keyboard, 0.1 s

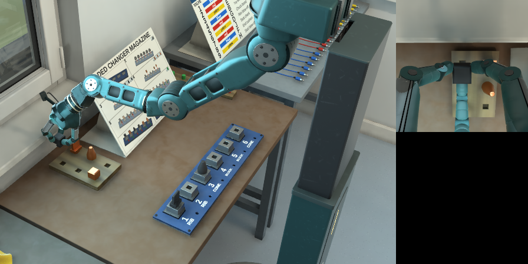R -386 1132 1339, -31 93 17, 83 18 53, 27, tips 0 -23 152, 20 11 152, -17 10 151. Base. Camera 1264, 3 63 77, 100 -5 0

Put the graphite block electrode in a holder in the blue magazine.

> r9 x15 index 0 -1 0
